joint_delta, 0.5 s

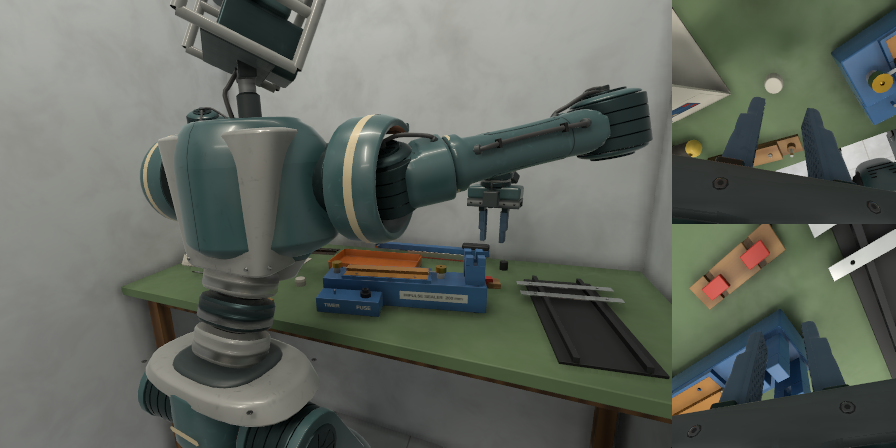R joints 113 60 -115 101 -79 83 43, 457 -324 154, -1 1 -100, -11 -99 -1, 31. L joints 121 40 -112 124 -71 77 -136, 348 130 185, 0 0 -100, -56 -83 0, 33. Torso joints 360. Base. Camera -404 -421 391, 83 51 -23, 51 -86 -6

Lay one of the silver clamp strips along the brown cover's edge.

R383456458217517402862500 L498500499500498499501500 T501 B500500500
